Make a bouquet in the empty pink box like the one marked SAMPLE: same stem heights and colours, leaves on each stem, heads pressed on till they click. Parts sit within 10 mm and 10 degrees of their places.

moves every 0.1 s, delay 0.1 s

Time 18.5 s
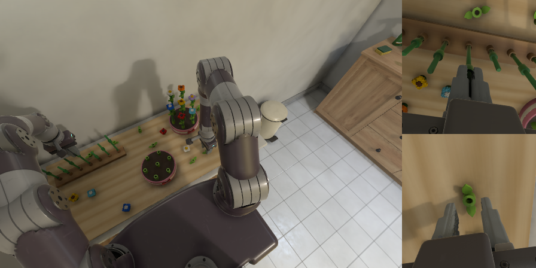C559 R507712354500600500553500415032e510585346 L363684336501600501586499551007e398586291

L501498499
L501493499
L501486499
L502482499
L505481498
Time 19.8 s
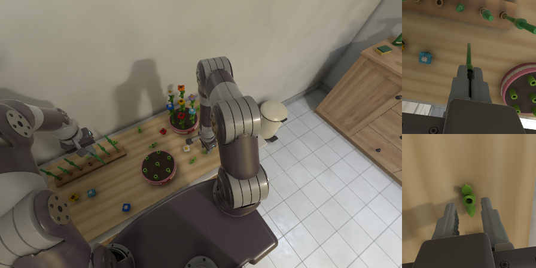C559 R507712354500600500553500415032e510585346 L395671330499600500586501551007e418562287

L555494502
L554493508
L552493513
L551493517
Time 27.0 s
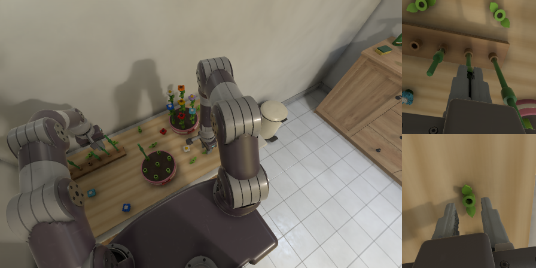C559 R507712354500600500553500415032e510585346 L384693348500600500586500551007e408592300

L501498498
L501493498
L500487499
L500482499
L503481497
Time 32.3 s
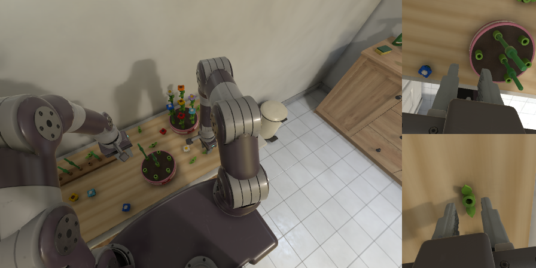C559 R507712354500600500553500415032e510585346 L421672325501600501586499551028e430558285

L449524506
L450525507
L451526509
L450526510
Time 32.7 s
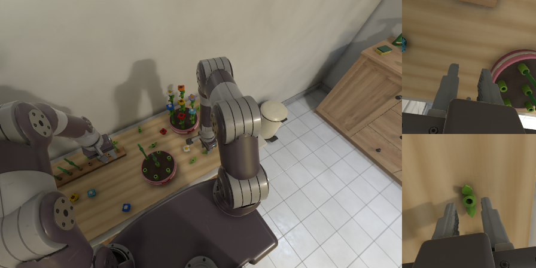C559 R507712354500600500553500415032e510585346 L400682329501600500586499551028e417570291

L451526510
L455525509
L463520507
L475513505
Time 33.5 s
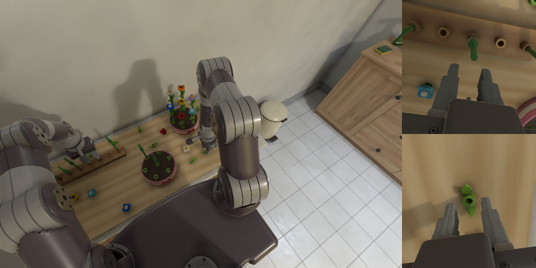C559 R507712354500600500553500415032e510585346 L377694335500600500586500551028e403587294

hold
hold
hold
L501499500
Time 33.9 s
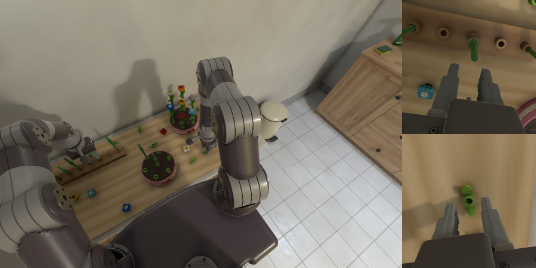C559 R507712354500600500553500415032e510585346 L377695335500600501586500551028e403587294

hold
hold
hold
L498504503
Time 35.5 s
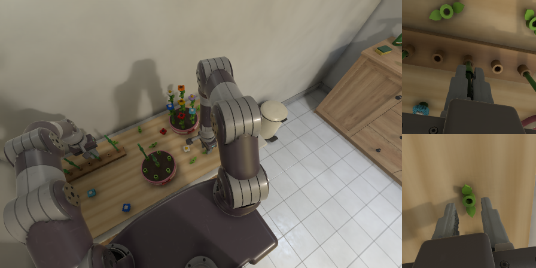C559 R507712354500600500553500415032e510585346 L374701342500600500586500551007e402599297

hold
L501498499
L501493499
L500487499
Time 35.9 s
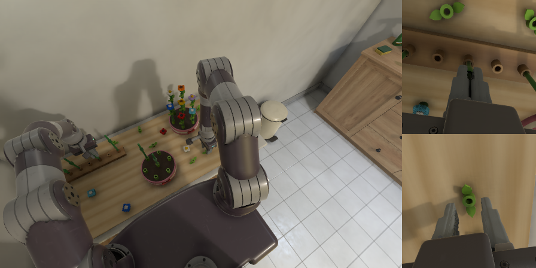C559 R507712354500600500553500415032e510585346 L374700342500600500586500551007e402598297

L501483499
L503482498
L513483494
L524486490
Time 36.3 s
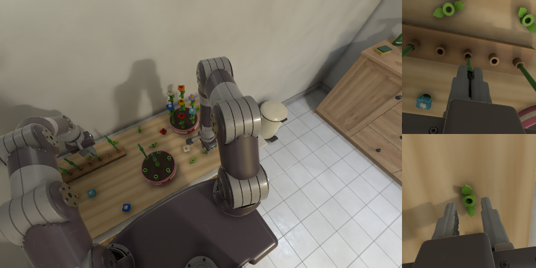C559 R507712354500600500553500415032e510585346 L376693341500600501586500551007e404591296

L537487486
L546487484
L550487482
L550488481
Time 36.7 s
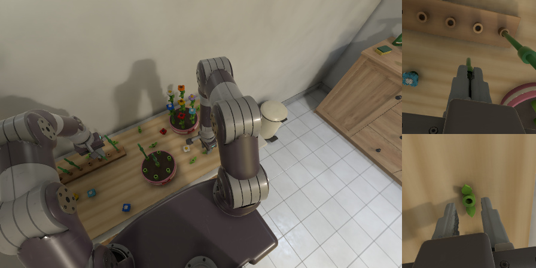C559 R507712354500600500553500415032e510585346 L393688335499600501586500551007e413578294

L550489481
L550489482
L551490482
L552490482
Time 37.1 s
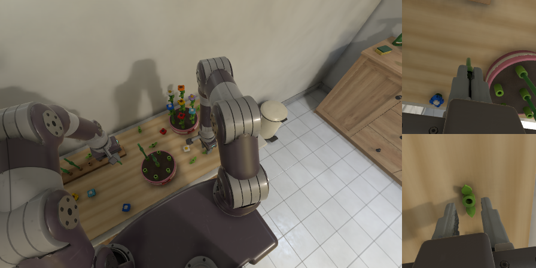C559 R507712354500600500553500415032e510585346 L415684327499600501586500551007e426568291

L552490483
L552490485
L552492487
L552493490
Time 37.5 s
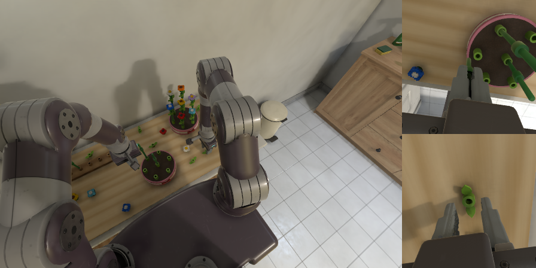C559 R507712354500600500553500415032e510585346 L437680321499600500586501551007e439561288

L551494497
L549497503
L544504508
L536511509
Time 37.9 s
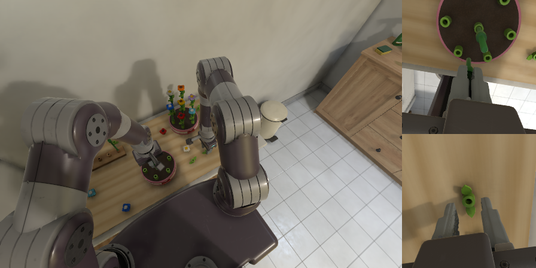C559 R507712354500600500553500415032e509585346 L457679321499600500586501551007e452561288

L522515506
L509514503
L502508500
hold
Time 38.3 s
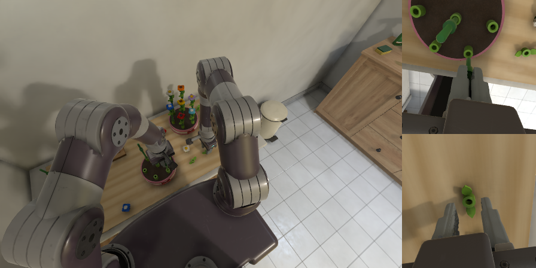C559 R507712354500600500553500415032e509585346 L463685323500600500586500551007e456566291

hold
hold
R500505500 L499503500
R501511500 L498507500
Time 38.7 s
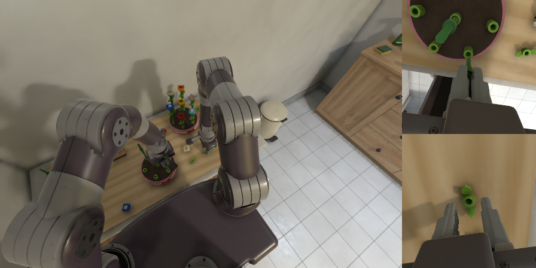C559 R507713354500600500553500415032e509586346 L463685323500600500586500551007e456567292

R501514499 L498508499
R500513499 L499507499
R499509499 L500507498
R500505499 L500508498
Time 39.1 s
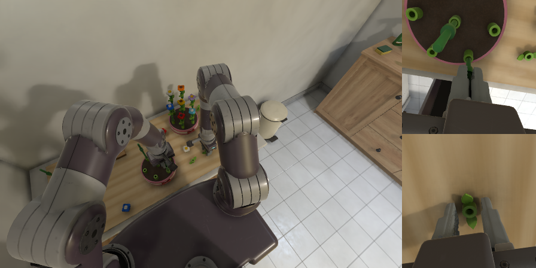C559 R507718354500600500553500415032e509592347 L462689323500600500586500551007e456569293

R500501499 L500510498
L500511499
L500510499
L499508499
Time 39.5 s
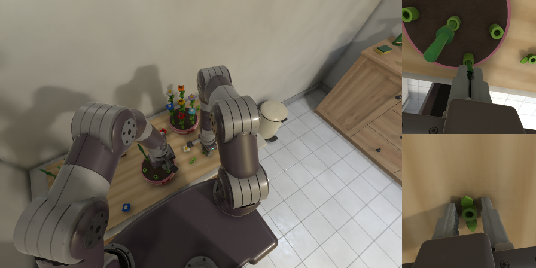C559 R507719354500600500553500415032e510592346 L462694323500600500586500551007e456573295

hold
L500501498
hold
hold
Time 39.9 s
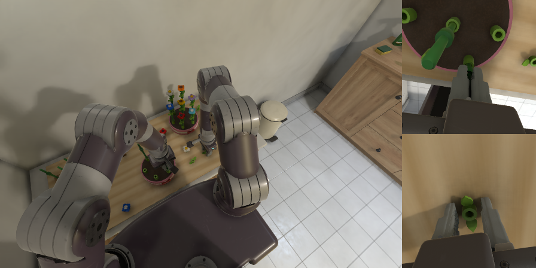C559 R507719354500600500553500415032e510592346 L462695323500600500586500551007e456574296

R500499499500499500468 L500500499500500500513
hold
hold
hold
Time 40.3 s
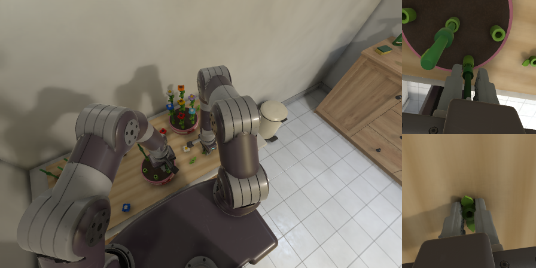C559 R507719354500600500554500416018e510592346 L462695323500600500586500551020e456574296

L499498498
L499492499
L500484499
L499471498
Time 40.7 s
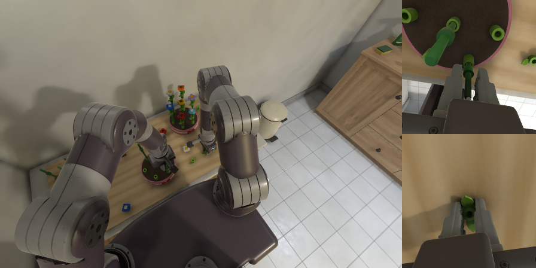C559 R507719354500600500554500416018e510592346 L462692323500600500586500551020e456571294

L496459498
R499494498 L489453498
R498488498 L482452498
R491483496500499500500 L470458496
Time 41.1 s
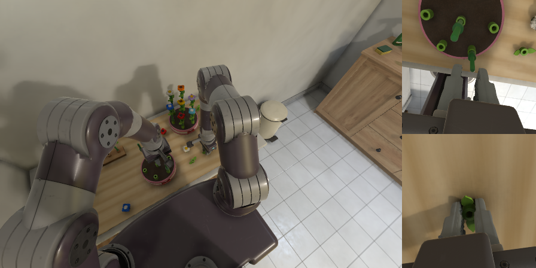C559 R507717354500600500554500416018e509590346 L458673323500600501586500551020e452558285

R483479493500496500500 L459468496499500500508
R472473490500493500500 L451483495
R464468488500491500500 L448495495
R464469488499491500500 L452503495
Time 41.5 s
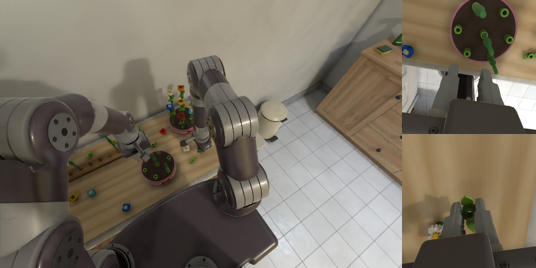C559 R496706350500600501561501421018e500579342 L439665322501600500586499551028e441552280

R467472490499492500500 L458508496
R471475491499493500500 L464509496
R476479493500494500500 L471508497
R480483493500495500500 L476508497
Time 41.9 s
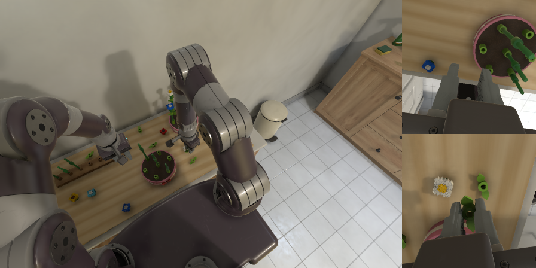C559 R484695346500600500569500428018e492569335 L424668321501600500586499551028e432555281

R482485493500496500500 L478507497
R483485493500496500500 L479507497
R478481492500494500500 L473509497
R468474489500492500500 L461512497
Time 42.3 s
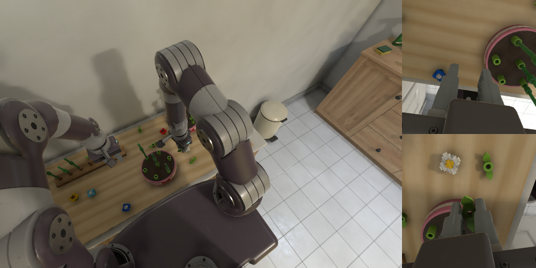C559 R475688343500600501575500433018e488564328 L413672320500600500586500551028e426558283

R460467486500490500500 L452515495
R457465484499490500500e495489484 L449517495e466516507
R459467485499490500500 L449517495
R464471487500491500500 L449517496
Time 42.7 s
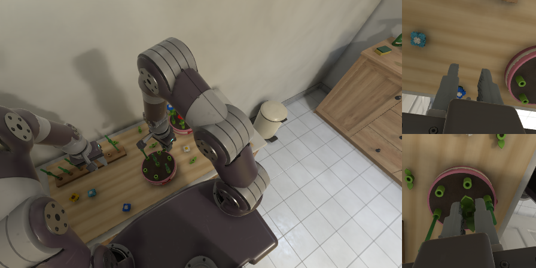C559 R458675338500600500583500445018e484557316 L393680319501600500586499551028e412566285

R473479490500493500500 L449517496
R484490494 L449516495
R493498498499499501500 L449516496
L449516496
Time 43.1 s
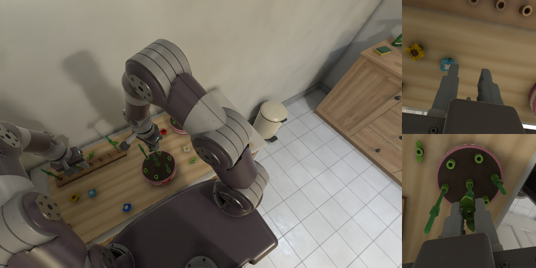C559 R450670335500600500587500450018e483555312 L370688318501600500586499551028e399577284

R501499500 L451516496
L454515496
L461512497
L474508498
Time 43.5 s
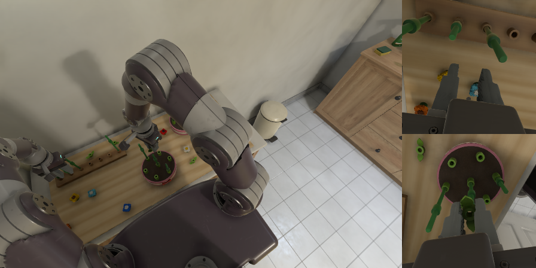C559 R450670335500600500587500450018e483555312 L351694317501600500586499551028e388590282

L486504499
hold
hold
hold
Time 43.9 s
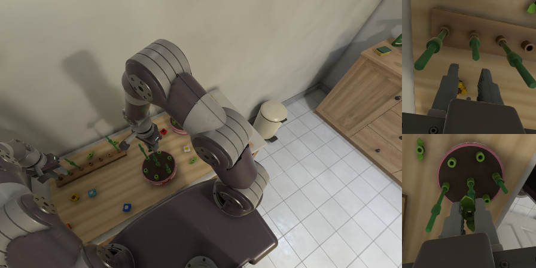C559 R450670335500600500587500450018e483555312 L347696317500600500586500551028e386593282

hold
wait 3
R502500500 L502498500
hold
hold
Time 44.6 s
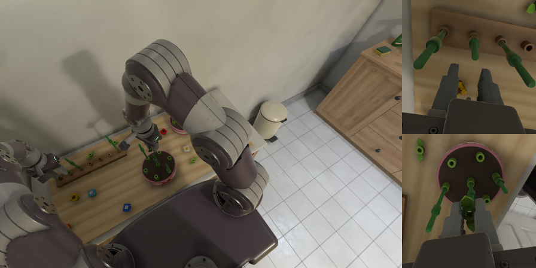C559 R450670335500600500587500450018e483555312 L347695317500600500586500551028e387593282

hold
R499503494 L499503505
R496508488 L497508510
R496509489 L495510512
R498506493 L494510512
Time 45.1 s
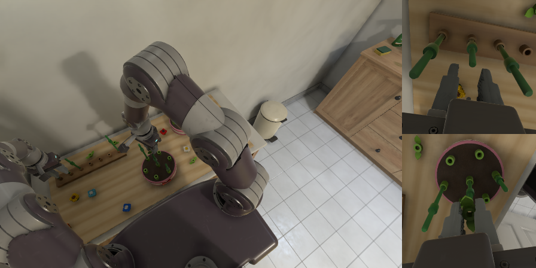C559 R449672332500600500587500450018e480557311 L346698320500600500586500551028e386599283

R501506497 L495509511
R502506499 L497507508
R502507500 L499504505
R501508499 L499501503
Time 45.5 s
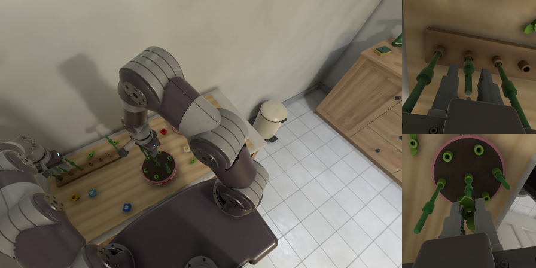C559 R448675331500600500587500450018e479558312 L343702324500600500586500551028e386606285

R501512499
R501515500
R501517500
R502518499
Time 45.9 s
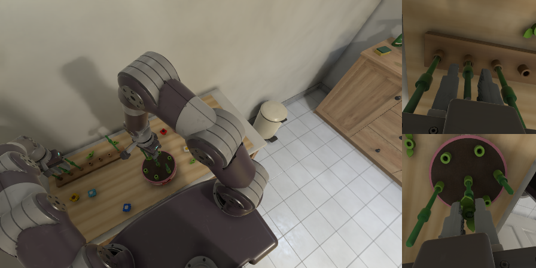C559 R448681331500600500587500450018e476563314 L343702324500600500586500551028e386607285

R502515500
R501509500
R501503500
hold
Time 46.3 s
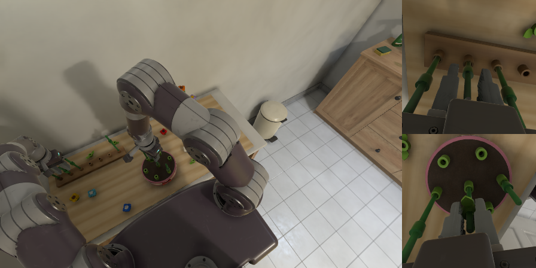C559 R448687331500600500587500450018e474567315 L343702324500600500586500551028e386607285

R502500499
hold
hold
hold
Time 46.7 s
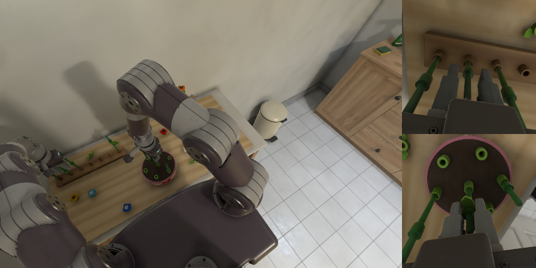C559 R448687331500600500587500450018e474567315 L343702324500600500586500551028e386607285

hold
R501499500500500500510 L502498499500500500472
hold
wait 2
L501499500
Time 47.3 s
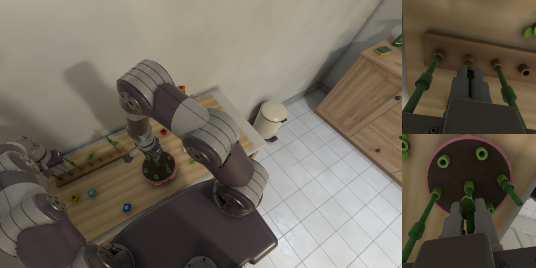C559 R448687331500600500587500450027e474567315 L343702324500600500586500551007e386607285

hold
R502498499 L501498499
R502493499 L502493499
R502487500 L502486499
